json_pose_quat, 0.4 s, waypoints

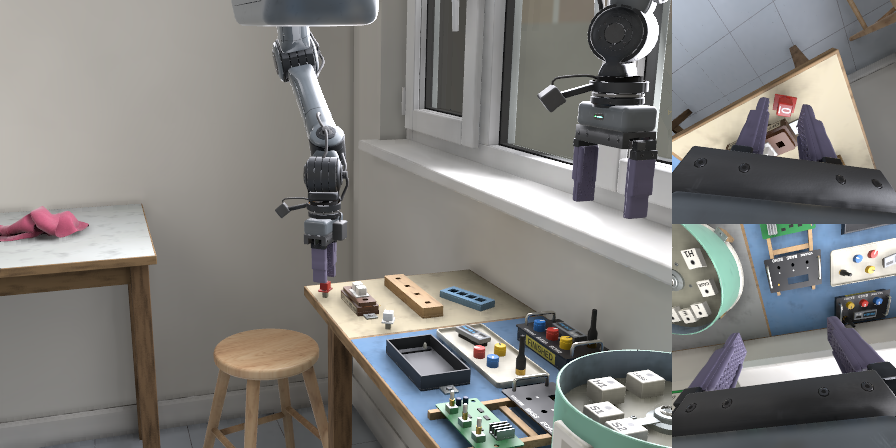R 293 -418 325, 0 0 -100, 0 100 0, 94. L 98 208 52, 0 0 -100, 64 77 0, 35. Base. Camera -331 -1217 534, 29 92 -25, 95 -30 0
{"right": {"position": [0.293, -0.418, 0.325], "rotation": [0.001, 0.000, -1.000, 0.001], "gripper": 0.094}, "left": {"position": [0.098, 0.208, 0.052], "rotation": [0.001, 0.342, 0.940, 0.000], "gripper": 0.035}, "base": [0.000, 0.000, 0.000]}

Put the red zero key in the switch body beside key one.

{"left": {"position": [0.098, 0.208, 0.033], "rotation": [0.000, 0.349, 0.937, 0.000]}}
